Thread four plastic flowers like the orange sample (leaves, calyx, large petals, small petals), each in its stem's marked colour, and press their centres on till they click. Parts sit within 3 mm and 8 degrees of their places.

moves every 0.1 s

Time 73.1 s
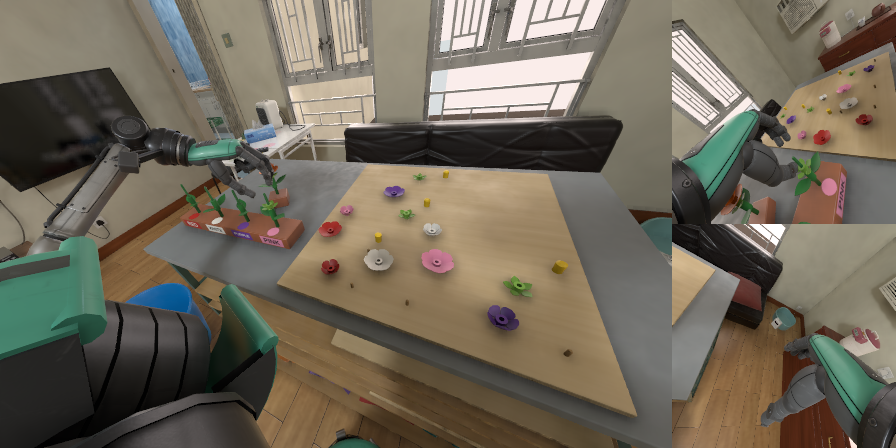C538 R624520240500600500570500572096t515488623i521606624m504606625r487607622l472604602e601523155 L450552359540591504411540480031t515476625i523429625m506430625r490459566l479461560e387551283 E545530

L535496500498492504500t500495500i500505500m500504500
L546505500498490505500i500501500m500501500e501494506
L552513500498489505500t500496499i500502500m500502499r500500498l500500498
L554517500499489505500t500499500i500501500m500501500r500500501l501500500
L554520499498489506500t500501500
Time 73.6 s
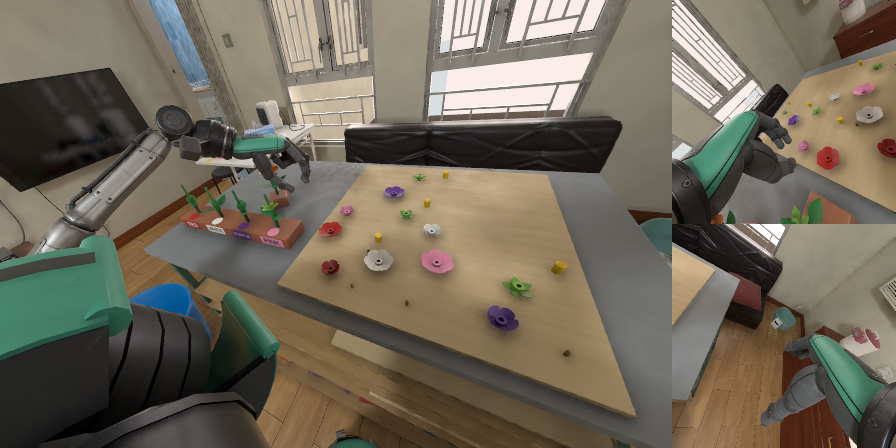C538 R624520240500600500570500572096t515488623i521606624m504606625r487607622l472604602e601523155 L473555360531595506412531463021t515470624i523434625m506434625r490459565l479461559e388546288 E545530

L555520499498489506500i500501500l500500501
L555520500498489506500
L555520500499489505500
L554519500499488505500
L554519500498488506500
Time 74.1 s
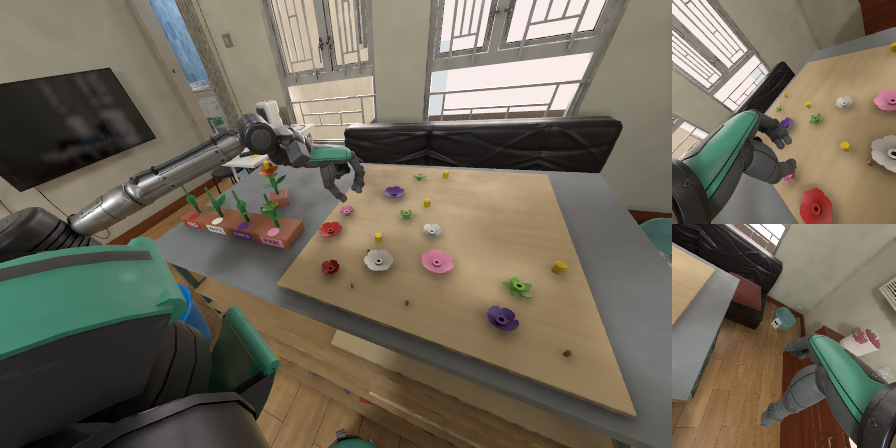C538 R624520240500600500570500572096t515488623i521606624m504606625r487607622l472604602e601523155 L500566359519598507419520445022t515472624i523435625m506435625r490459566l478461560e397536305 E545530

L555519500498488506500
L553520501498489506500
L547518501499490505500
L539516501499491504500
L526513500500494503500
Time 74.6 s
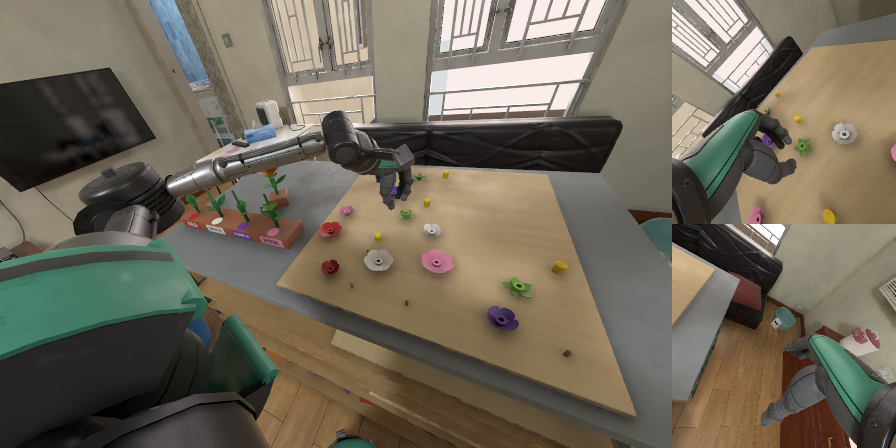C538 R624520240500600500570500572096t515488623i521606624m504606625r487607622l472604602e601523155 L523575359509599506428510432022t515472624i523435625m506435625r490459566l478461560e419534326 E545530

L514511500500497502500
L505506500
hold
L499500500
hold
hold
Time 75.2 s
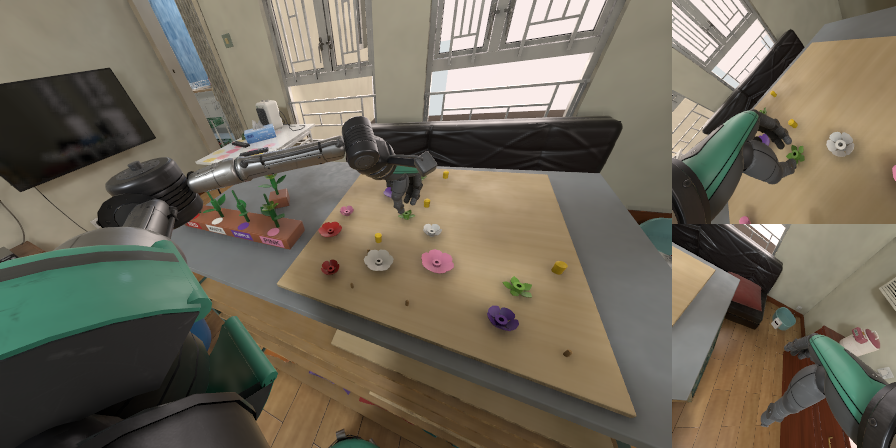C538 R624520240500600500570500572096t515488623i521606624m504606625r487607622l472604602e601523155 L529578359506600506430509429022t515472624i523435625m506435625r490459566l478461560e423535329 E545530

hold
L500505501
L500510501
L500513501
L500511500e499499500
L499508500
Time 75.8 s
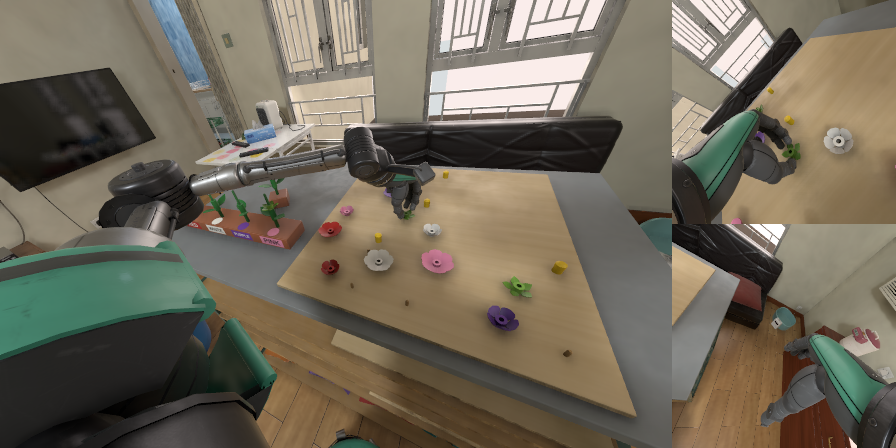C538 R624520240500600500570500572096t515488623i521606624m504606625r487607622l472604602e601523155 L529583360506600506430508429022t515472624i523435625m506435625r490459566l478461560e424535329 E545530

L500505500
L500503500
L500502500
hold
Lt500495500i500505500m500505500
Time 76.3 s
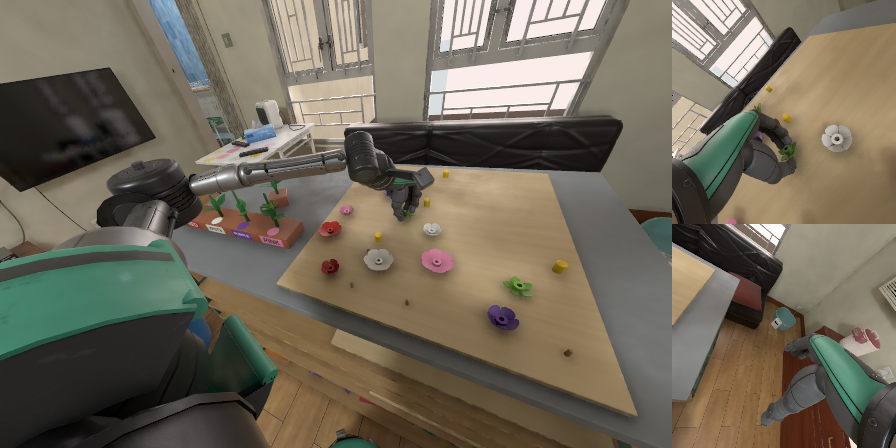C538 R624520240500600500570500572096t515488623i521606624m504606625r487607622l472604602e601523155 L529585360506600506430509429022t515472624i523435625m506435625r490459566l478461560e423535328 E545530

hold
Lt500495500i500505500m500505500
Lt499500500i500505500m500505500
Lt500497499i500501499m500501499r500500499
Lt500495498i500501499m500501499r500500497l501500498
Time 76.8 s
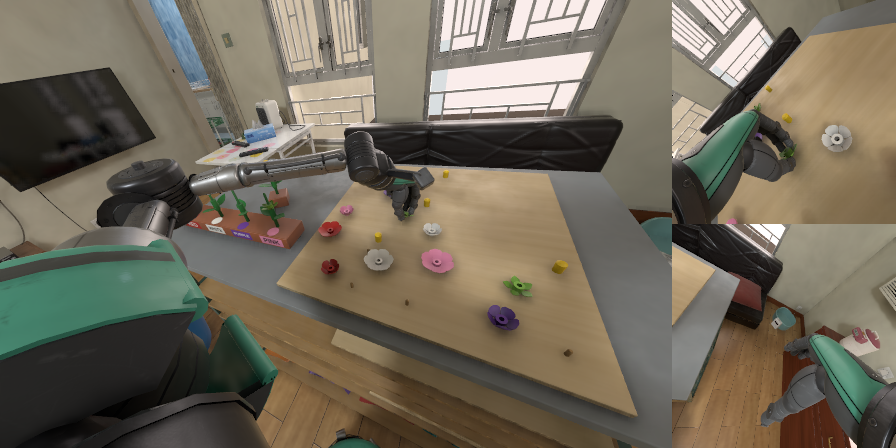C538 R624520240500600500570500572096t515488623i521606624m504606625r487607622l472604602e601523155 L529585360506600506430509429013t515469625i524441626m506440626r490459566l478461560e423535329 E545530

L500498500t501493498i500501499m500502499
L500495500r500500497l501500497
L500490500i499503500r500500497
L500485499
L500486499t500496499r500499498l500499498
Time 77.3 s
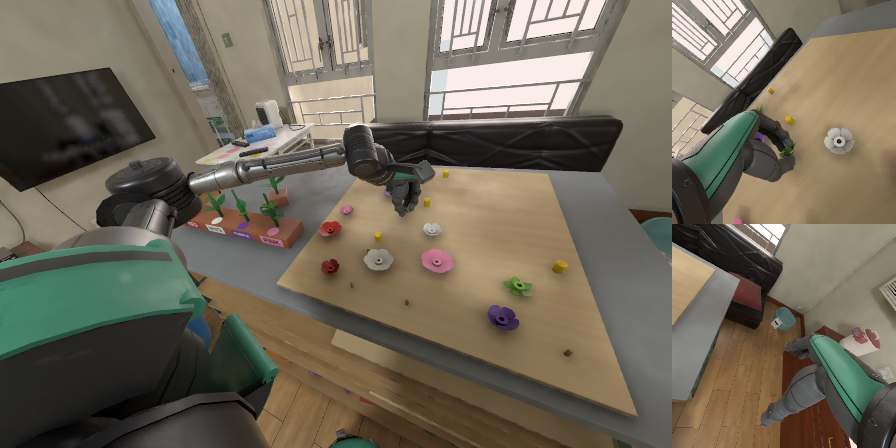C538 R624520240500600500570500572096t515488623i521606624m504606625r487607622l472604602e601523155 L529582360506600506430508429012t516467624i524440626m507440626r490460562l479461557e423534328 E545530

L499492500
hold
hold
hold
L494496503501501499500
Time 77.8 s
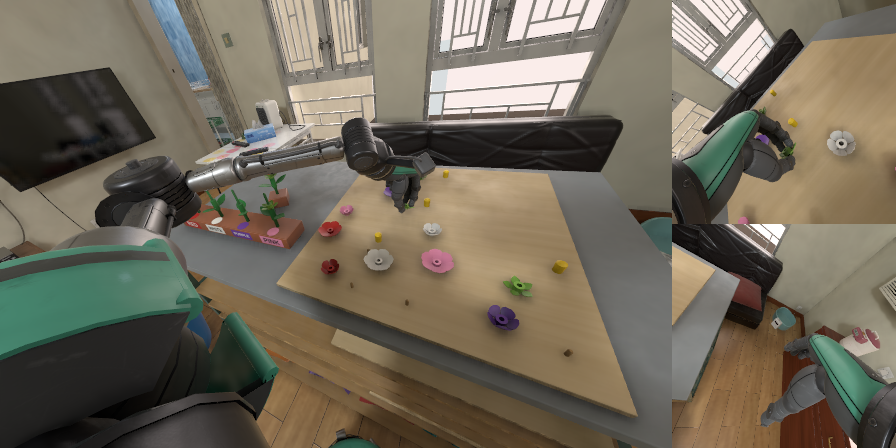C538 R624520240500600500570500572096t515488623i521606624m504606625r487607622l472604602e601523155 L529579360506600506430508429012t516467624i523440626m507440626r490459561l479460555e423534328 E545530

L485492507502502497500
L474489513503503496500
L465488518504504495500
L458487521505505494500
L454486521506505494500
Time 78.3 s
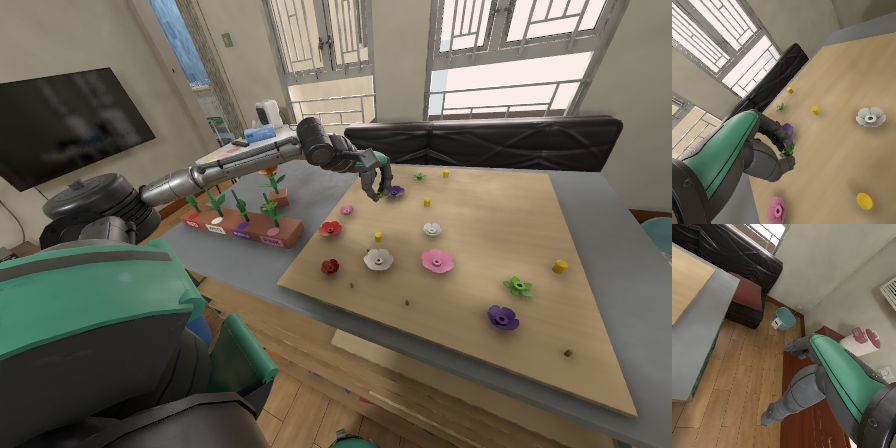C538 R624520240500600500570500572096t515488623i521606624m504606625r487607622l472604602e601523155 L515574367514598511427518434012t516467624i523440626m507440626r490459561l479460555e409535319 E545530

L452486521506506493500
L451486519506506493500e468505464
L450485517506506493500e473506464
L449485514506506493500e476509464
L448487511506506494500e481511467
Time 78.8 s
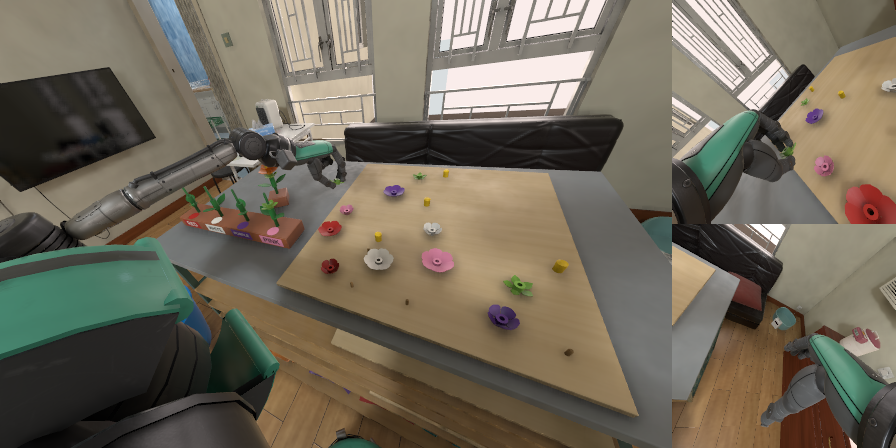C538 R624520240500600500570500572096t515488623i521606624m504606625r487607622l472604602e601523155 L487565378529593521424536446012t516467624i523440626m507440626r490459561l479460555e393537301 E545530

L448485508507506493500t499496500i500503499m500504499e484515467
L447485503507506493500e488520469
L447487499506506493500
L448486496506506493500
L448486493506506494500
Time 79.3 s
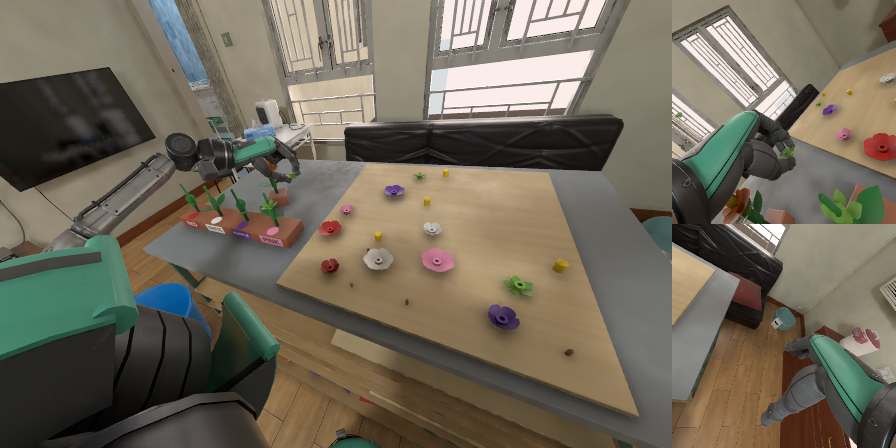C538 R623519240500600500570500572096t515488623i521606624m504606625r487607622l472604602e601523155 L460557378543586528425552458012t515468625i524441626m507440626r490459561l479460555e387547284 E545530

L448486490506506494500
L449486488506506494500
L449487486505506494500
L451488485505506494500
L457492485505506495500
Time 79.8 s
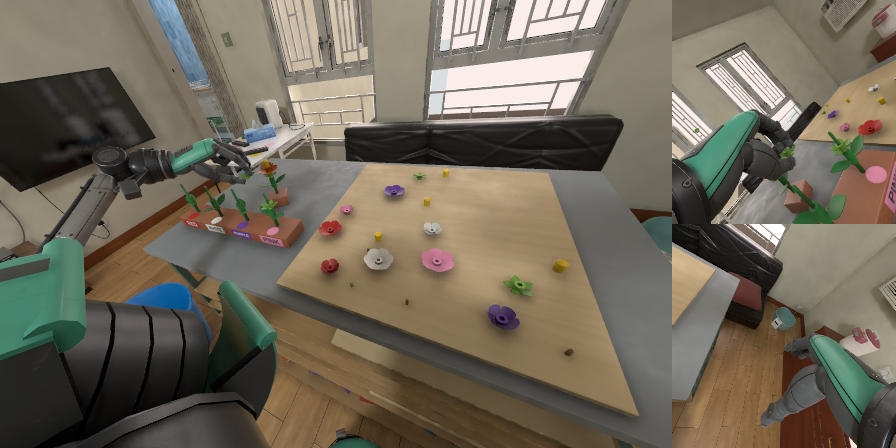C538 R623519240500600500570500572096t515488623i521606624m504606625r487607622l472604602e601523155 L435550372556576532429564472012t515468625i524441626m507440626r490459561l479460555e387557275 E545530

L465498487504505496500
L477504492502503497500
L488507496
L495505498500501500500
hold
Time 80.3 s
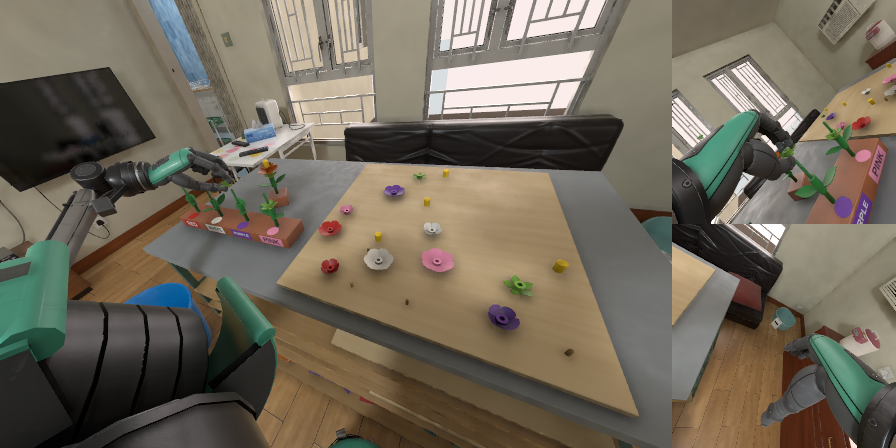C538 R623519240500600500570500572096t515488623i521606624m504606625r487607622l472604602e601523155 L426552369560573532430568477012t515468625i524441626m507440626r490459561l479460555e388560273 E545530

L500500500
hold
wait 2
L501502500498500502500
L501504501496500504500t501495498m499503498
L500505501
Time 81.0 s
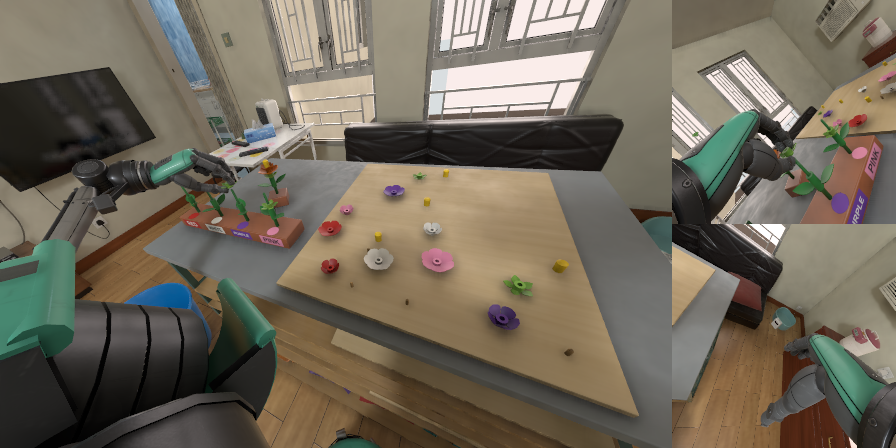C538 R623519240500600500570500572096t515488623i521606624m504606625r487607622l472604602e601523156 L426553369558576529428564475012t516468625i524441626m506440626r490459561l479460555e388559274 E545530

L500506500
L500506500
L500505500
L500506500
L500508500
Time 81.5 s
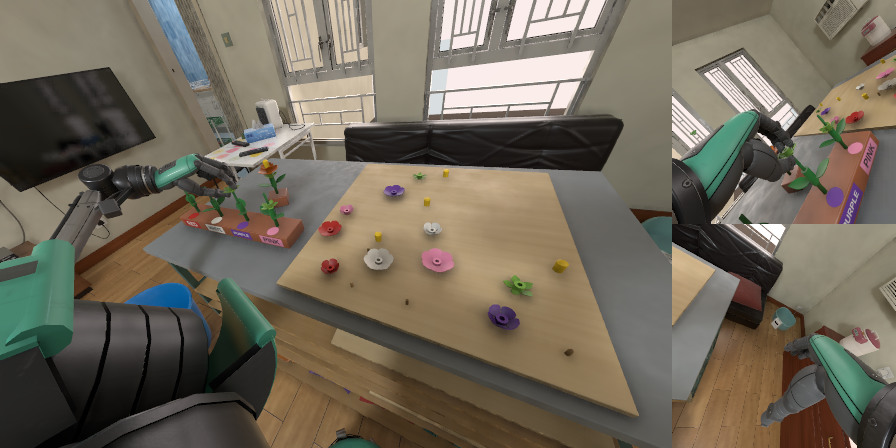C538 R623519240500600500570500572096t515488623i521606624m504606625r487607622l472604602e601523156 L426557369558576529428564474012t516467624i524441625m506441625r490459561l479460555e388559273 E545530

L500511500
L500514500
L500514500
L500512500
L500509500
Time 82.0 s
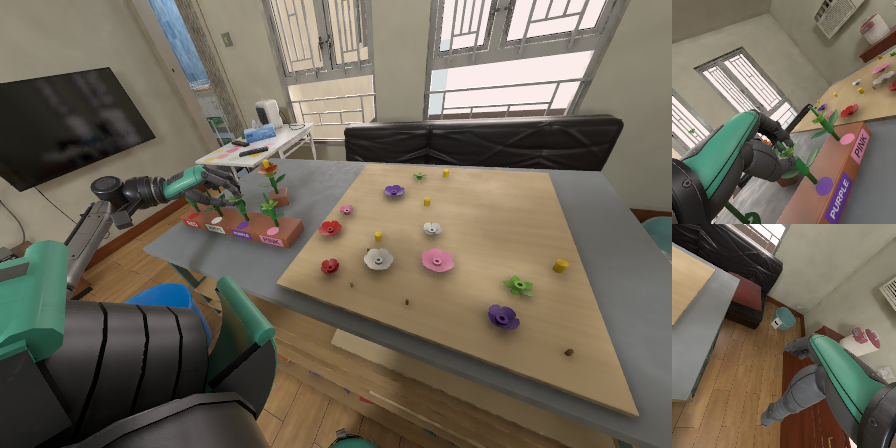C538 R623519240500600500570500572096t515488623i521606624m504606625r487607622l472604602e601523155 L426563369558576529428564474012t516467624i524441625m506441625r490459561l479460555e388561272 E545530

L500506500
hold
L500502500t499496499
L500501500
hold
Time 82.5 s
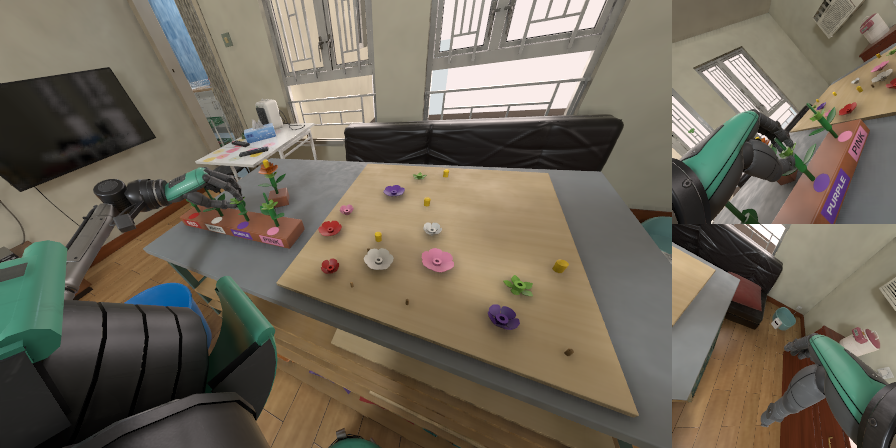C538 R623519240500600500570500572096t515488623i521606624m504606625r487607622l472604602e601523156 L426564369558576529428564474011t515467624i524441625m506440625r490459561l479460555e389562272 E545530

Lt500497499m500502499
Lt500499500i500501500m500501500
Lt500501500i500499500m500499500
Lt500501500i500498500
Lt500502500i500498500m500498500
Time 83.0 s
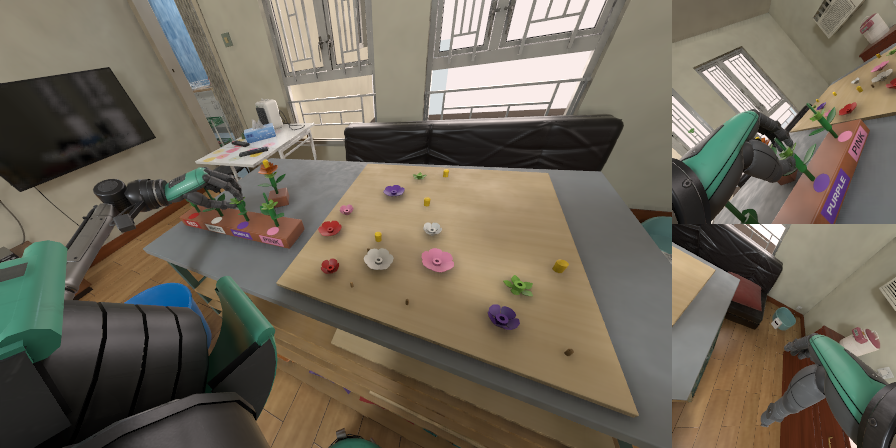C538 R623519240500600500570500572096t515488623i521606624m504606625r487607622l472604602e601523156 L426564369558576529428564474014t515469624i524439626m506439625r490459561l479460555e389562272 E545530

Lt500502500i500497500m500497500
Lt500506500i500493500m500493500r500500501l500500501
Lt500511500i500488500m500489500r500500502l500500502
Lt500515500i500485500m500485500r500501503
Lt500511500r500501503l500500502
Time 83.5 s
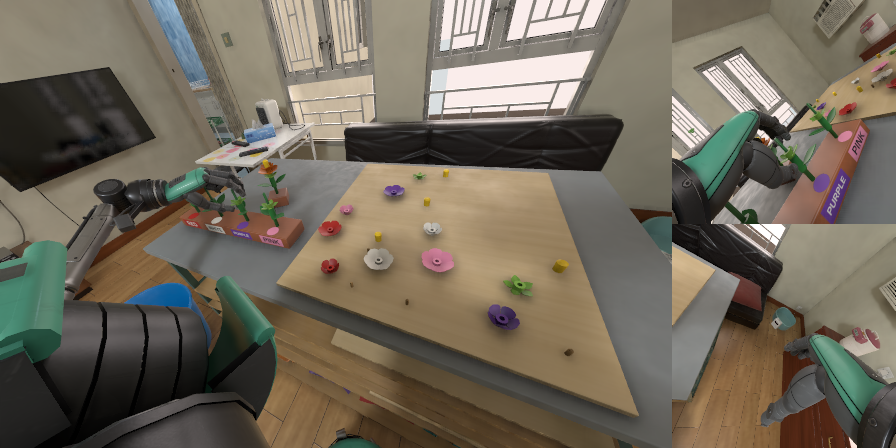C538 R623519240500600500570500572096t515488623i521606624m504606625r487607622l472604602e601523155 L426564369558576529428564474042t515482624i524425626m506424626r490459563l478460557e389562272 E545530

Lr500501503
Lr500500502l500500501
Ll500500501
Lr500500501
L500498500l501501501
L500491500
L500481500
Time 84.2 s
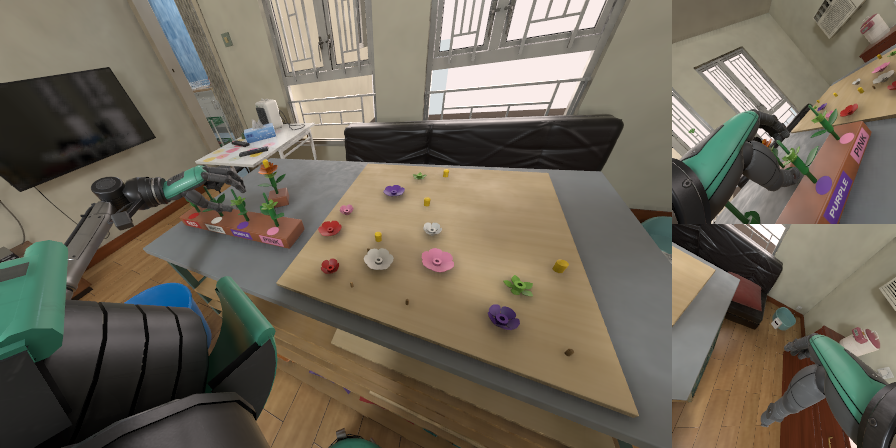C538 R623519240500600500570500572096t515488623i521606624m504606625r487607622l472604602e601523155 L426563369558576529428564474049t515486624i524421626m506421625r490460566l479461559e389562272 E545530

L500469499
L502462500
L509467504499498501500
L519477508498497502500t500497500i500503500m500503500
L531489514496494503500t500491500i500509500m500509500
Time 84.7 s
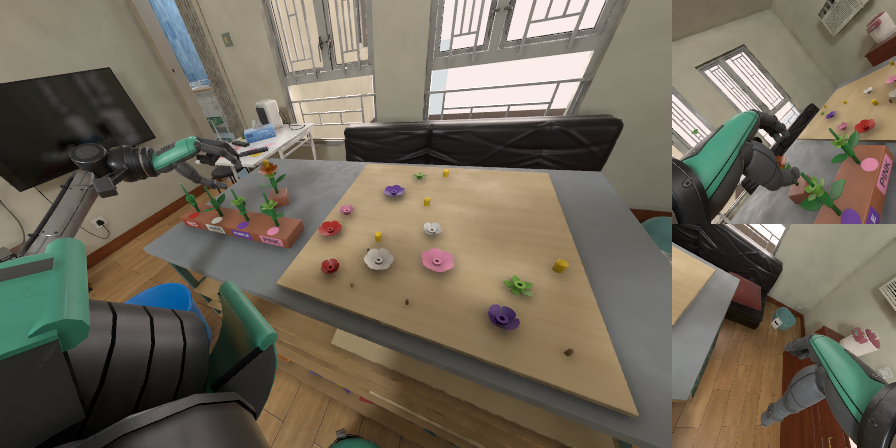C538 R623519240500600500570500572096t515488623i521606624m504606625r487607622l472604602e601523156 L431547372555578529427562471046t515484624i524423626m506423625r490460566l479461559e387556276 E545530

L541499519495492503500t500488500i500513500m500512500
L548508522495491504500t500489500i500506500m501507500
L551511522495491505500t500497500i500505500m501506500
L552513521495490505500t500497500m500503500e501481520
L552513521494490504500i499504499m500502499r500500499e504480525
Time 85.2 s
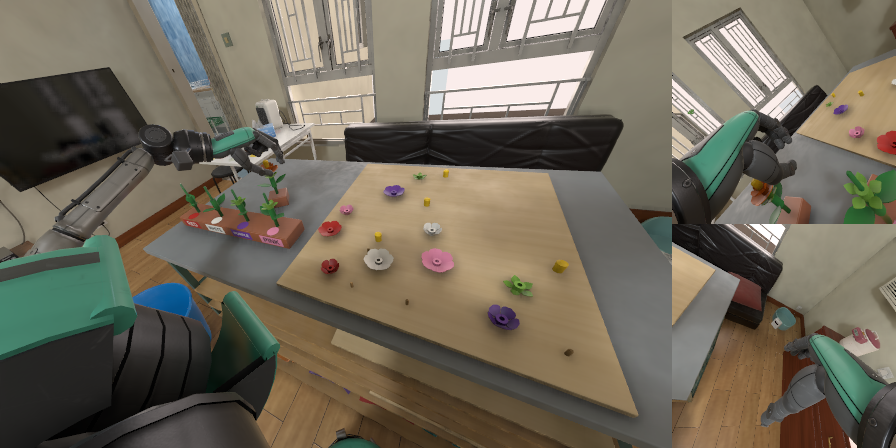C538 R624520240500600500570500572096t515488623i521606624m504606625r487607622l472604602e601523156 L456552382543585529429552453024t515473624i524434626m506434626r490460566l479461559e387547283 E545530

L552513520494490504500t500496499i499503499m500502499r500500498l500500498
L553513519495490505500t500499500i500501500m500501500r500499500l500500501
L554513518495490505500i500499500m500500501r500500501
L554513517495490505500
L554513516494490505500i500499500
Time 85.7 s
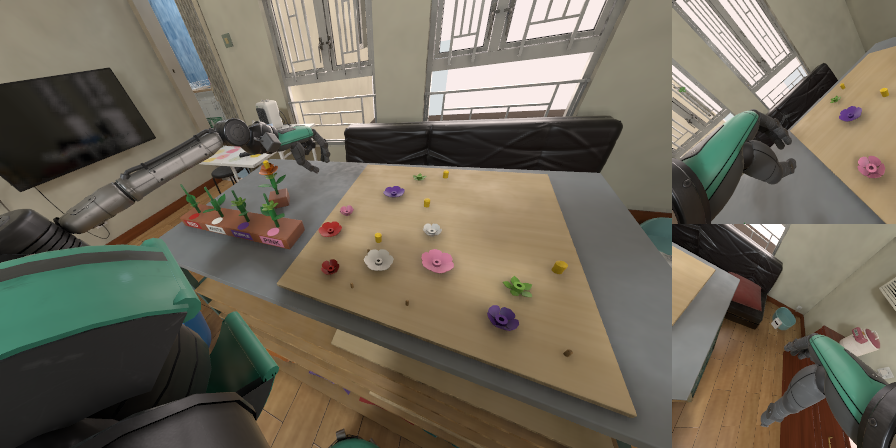C538 R624520240500600500570500572096t515488623i521606624m504606625r487607622l472604602e601523155 L483560392531592525434540436022t515472624i523435625m506435626r490460566l479461560e394536301 E545530

L554513515495490505500
L555513513495490505500
L555513512495489505500
L555513511494489505500
L555513510494490505500
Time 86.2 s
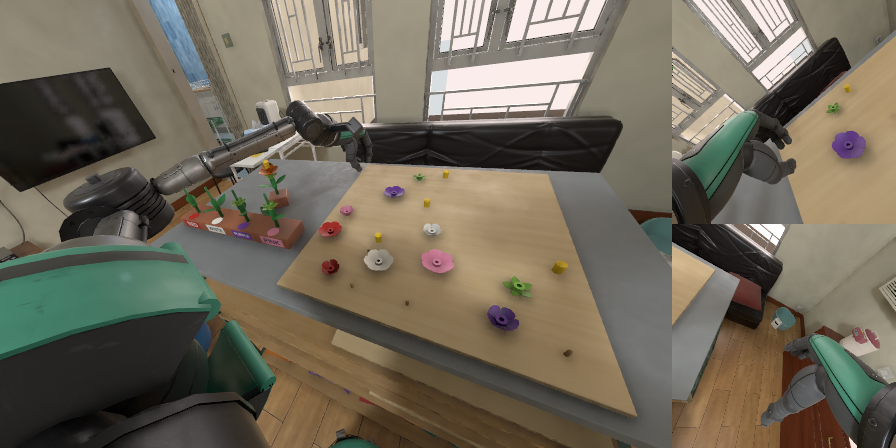C538 R624520240500600500570500572096t515488623i521606624m504606625r487607622l472604602e601523155 L511567397519596519443526422022t515472624i523435625m506435626r490460566l479461560e413535322 E545530

L555512509495490505500e555498532
L555513508495490505500
L555511507495490505500
L554513506495490505500
L548512505496491505500
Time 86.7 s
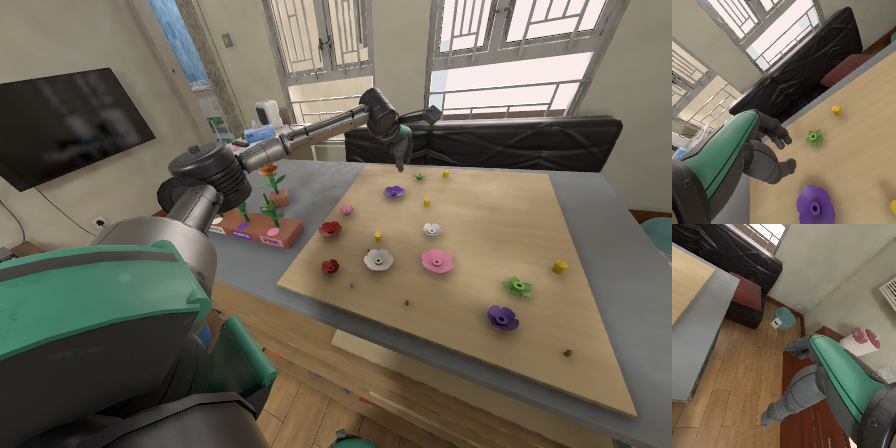C538 R624520240500600500570500572096t515488623i521606624m504606625r487607622l472604602e601523155 L537573400509599512454514412022t515472624i523435625m506435626r490460566l479461560e444534335 E545530

L540511504496493504500
L526510503498495503500
L514509502499497501500
L505506501
hold
